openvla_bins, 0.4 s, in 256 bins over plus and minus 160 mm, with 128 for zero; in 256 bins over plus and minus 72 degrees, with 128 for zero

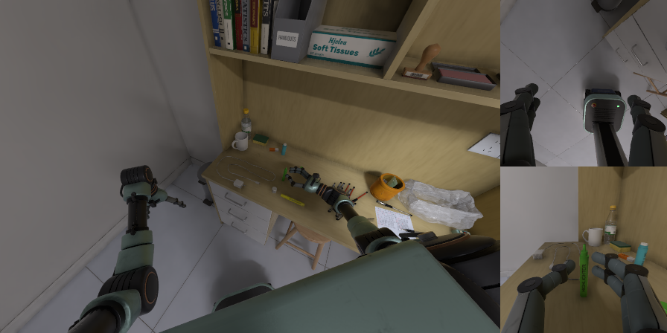R 205 36 847, -79 -45 42, 61 -64 46, 23, tips 0 -21 146, 12 20 147, -12 19 147. L -366 187 721, 0 65 76, 96 -21 18, 126, tips 0 75 145, 12 -74 147, -12 -74 147. Camera 1512, 0 -65 -76

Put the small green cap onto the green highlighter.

151 119 123 163 147 71 48 128 128 128 128 128 128 128 128 128 128 128 128 128 128 128 255 128 128 128 128 128 128 128 128 128
